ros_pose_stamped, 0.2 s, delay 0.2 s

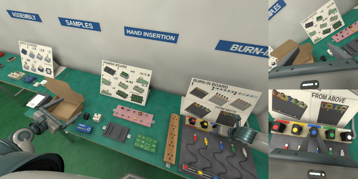R 588 -430 56, 48 -3 -88, -6 -100 0, 31. L 405 487 240, 91 -7 -42, -24 -90 -37, 128. Base. Camera 130 19 840, 63 18 -75, 27 -96 0
right_pose: {position: {x: 0.5883, y: -0.4305, z: 0.0564}, orientation: {x: 0.968, y: -0.030, z: 0.249, w: 0.008}}
right_gripper: {position: 0.0311}
left_pose: {position: {x: 0.4050, y: 0.4871, z: 0.2397}, orientation: {x: -0.816, y: 0.209, z: -0.532, w: 0.092}}
left_gripper: {position: 0.1280}
base: {forward: 0.0000, left: 0.0000, turn_left: 0.000}

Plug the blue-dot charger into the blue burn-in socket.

right_pose: {position: {x: 0.5880, y: -0.4306, z: 0.0590}, orientation: {x: 0.967, y: -0.035, z: 0.252, w: 0.007}}
right_gripper: {position: 0.0520}
left_pose: {position: {x: 0.4040, y: 0.4873, z: 0.2398}, orientation: {x: -0.815, y: 0.208, z: -0.533, w: 0.091}}
base: {forward: -0.0001, left: 0.0001, turn_left: 0.000}
